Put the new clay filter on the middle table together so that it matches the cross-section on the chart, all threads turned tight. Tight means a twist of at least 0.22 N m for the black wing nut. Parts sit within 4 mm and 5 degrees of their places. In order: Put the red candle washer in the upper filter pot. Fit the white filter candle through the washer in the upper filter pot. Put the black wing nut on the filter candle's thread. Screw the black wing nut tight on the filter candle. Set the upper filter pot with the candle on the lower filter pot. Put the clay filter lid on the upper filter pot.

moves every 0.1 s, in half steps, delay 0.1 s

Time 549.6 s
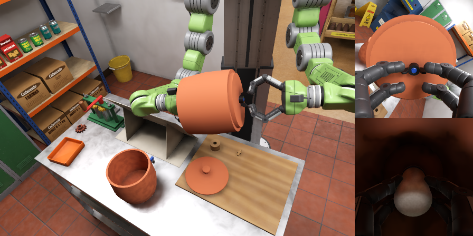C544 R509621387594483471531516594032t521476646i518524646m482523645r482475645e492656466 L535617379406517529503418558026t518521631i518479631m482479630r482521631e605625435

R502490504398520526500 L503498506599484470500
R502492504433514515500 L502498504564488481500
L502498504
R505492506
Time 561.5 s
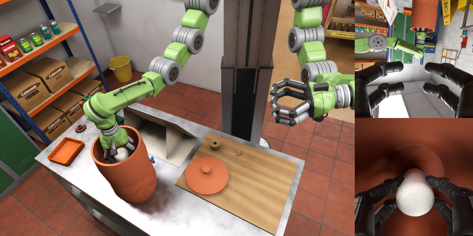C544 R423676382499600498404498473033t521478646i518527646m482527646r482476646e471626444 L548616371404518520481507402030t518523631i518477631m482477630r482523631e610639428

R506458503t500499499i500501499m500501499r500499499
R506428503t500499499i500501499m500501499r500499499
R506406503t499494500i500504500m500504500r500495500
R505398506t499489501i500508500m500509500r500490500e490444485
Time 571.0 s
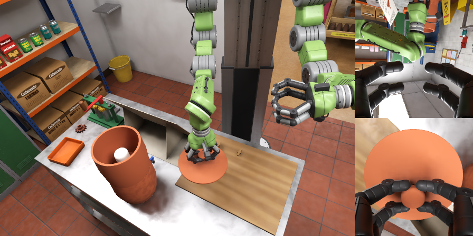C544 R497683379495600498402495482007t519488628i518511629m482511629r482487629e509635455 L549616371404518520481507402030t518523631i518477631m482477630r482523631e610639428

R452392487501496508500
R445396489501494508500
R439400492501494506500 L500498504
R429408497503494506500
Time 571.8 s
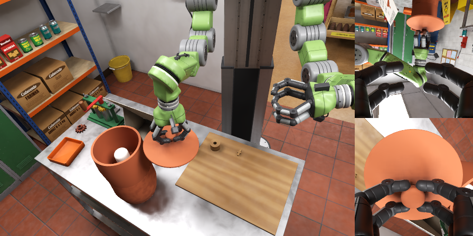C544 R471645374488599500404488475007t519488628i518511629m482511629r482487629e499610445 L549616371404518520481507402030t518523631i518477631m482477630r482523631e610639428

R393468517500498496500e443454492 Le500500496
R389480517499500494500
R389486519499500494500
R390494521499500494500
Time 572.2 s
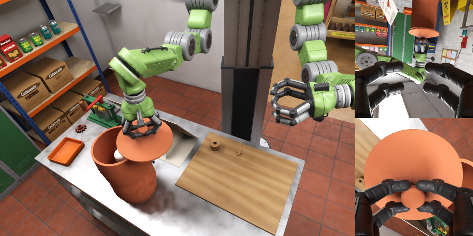C544 R449639377491600500404491474007t519488628i518511629m482511629r482487629e487601443 L549616371404518520481507402030t518523631i518477631m482477630r482523631e610640428

R392496521499500494500
R407506517499500492500
R429512515497500490500
R461510510497500494500e465500495
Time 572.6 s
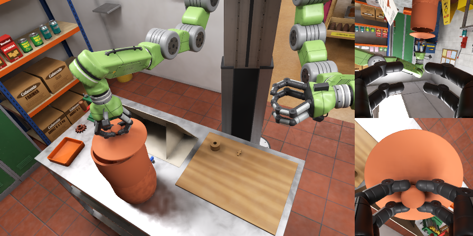C544 R427640381497600501404498474007t519488628i518511629m482511628r482487629e473596442 L548616371404518520481507402030t518523631i518477631m482477630r482523631e610640428

Rt499511493i501478484m501479485 Le500498500
hold
R508492501
R506496503
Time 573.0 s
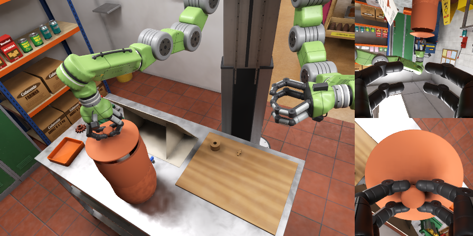C544 R422642382500600500404500474007t519488629i518511629m482511628r482487629e469596442 L548616371404518520481507402030t518523631i518477631m482477630r482523631e610640427

R504510504500500498500
R504524504500500496500
R504528504
R504520504
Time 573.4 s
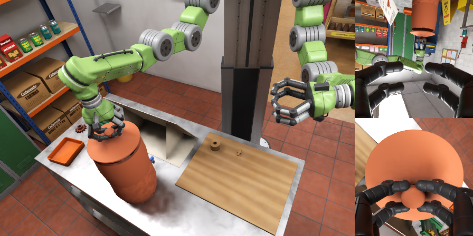C544 R422644381502600500404502474007t519488629i518511629m482511628r482487629e468598442 L549616371404518520481507402030t518523631i518477631m482477630r482523631e610640427

R504512504
R504508504
R504504504
hold
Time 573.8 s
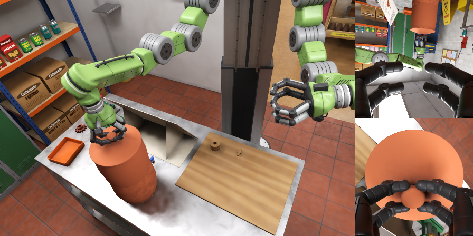C544 R422649381502600500404502474007t519488629i518511629m482511628r482487629e468601442 L548616371404518520481507402030t518523631i518477631m482477630r482523631e610640427

hold
hold
R504498504t500507496i500487492m500487493r500515491
Rt500501500i500498500m500498500r500502500
R504496504t500499500i500501500m500500501r500500501
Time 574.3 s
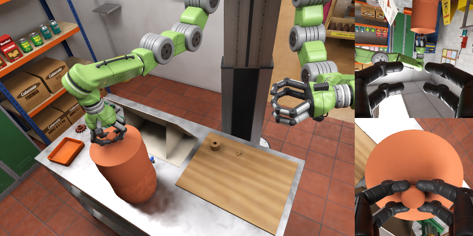C544 R422649381502600500404502474008t519488629i518511629m482512629r482486629e468601442 L548616371404518520481507402030t518523631i518477631m482477630r482523631e610640427

Rt500499500m500500499r500499500
R504496504t500498499i500501499m500501499r500499499
R504494504t500498499i500501499m500501499r500498499
R502490504t500491500i500509499m500508500r500492499
R502490504t500484502i500516500m500516500r500486500
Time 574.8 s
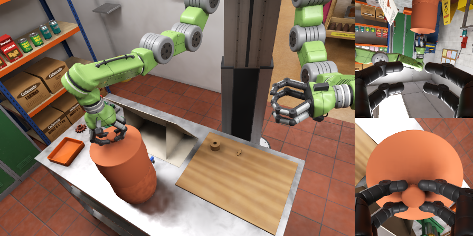C544 R422649382502600500404502474015t519484629i518515629m482515629r482483630e468600442 L548616371404518520481507402030t518523631i518477631m482477630r482523631e610640427

R504488504t500488503i500516501m500515501
R504488504t500495502i500508501m500508501r500494501
R502480502i500501501m500501501r500499501
R500474504t500501499
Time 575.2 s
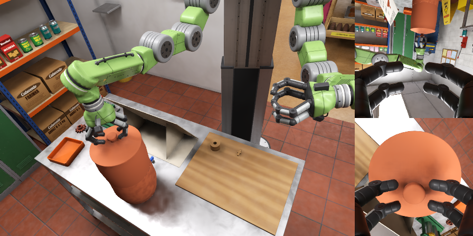C544 R422647382502600500404502474043t519471632i518530630m482529630r482471630e468599442 L549616371404518520481507402030t518523631i518477631m482477630r482523631e610640427

R497464506500502500500r500501500
R491460515500504500500
R471466531498508500500
R451480549500512500500e472492517 Le500496496
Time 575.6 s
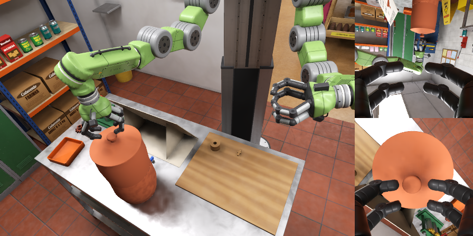C544 R421640383502600500403502475041t519471631i518528631m482528631r482472631e468594442 L549616371404518520481507402030t518523631i518477631m482477630r482523631e610640427

R440492558500516500500
R438494561500518500500
R442498564500516500500
R444498564500516500500
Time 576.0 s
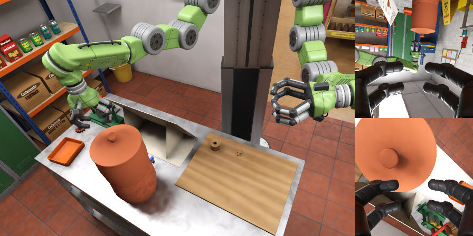C544 R408638394502600499401502487041t519471630i518528631m482528631r482472631e462593447 L548616371404518520481507402030t518523631i518477631m482477630r482523631e610640428

R452498559500514500500
R461496550500512500500
R479496532500508502500
hold
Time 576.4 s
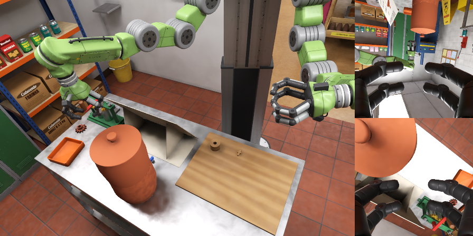C544 R398638405502600499400502496041t519472630i518528631m482528631r482472631e456592453 L548616371404518520481507402030t518523631i518477631m482477630r482523631e610640427

hold
hold
R504498502
hold
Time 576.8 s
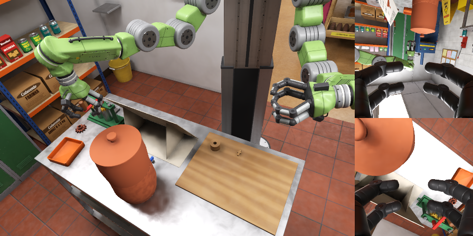C544 R398638406502600499400502496041t519472630i518528631m482528631r482472631e456592454 L549616371404518520481507402030t518523631i518477631m482477630r482523631e610640427

hold
hold
hold
hold
hold
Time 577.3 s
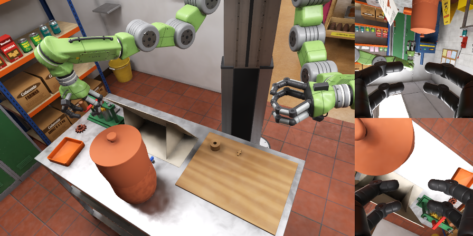C544 R398638406502600499400502496041t519472630i518528631m482528631r482472631e456592454 L548616371404518520481507402030t518523631i518477631m482477630r482523631e610640427

hold
hold
hold
hold
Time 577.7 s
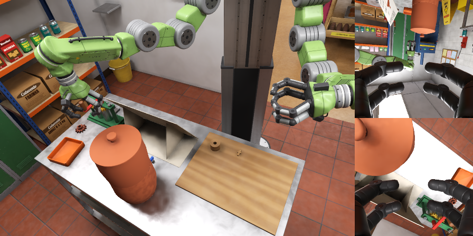C544 R398638406502600499400502496041t519472630i518528631m482528631r482472631e456592454 L548616371404518520481507402030t518523631i518477631m482477630r482523631e610640427

hold
hold
hold
hold
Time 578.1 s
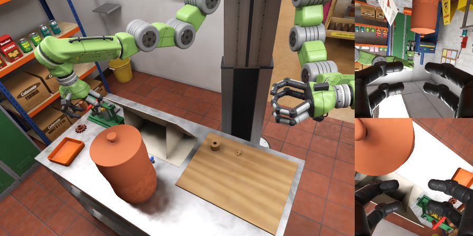C544 R398638406502600499400502496041t519472630i518528631m482528631r482472631e456592454 L548616371404518520481507402030t518523631i518477631m482477630r482523631e610640427

done
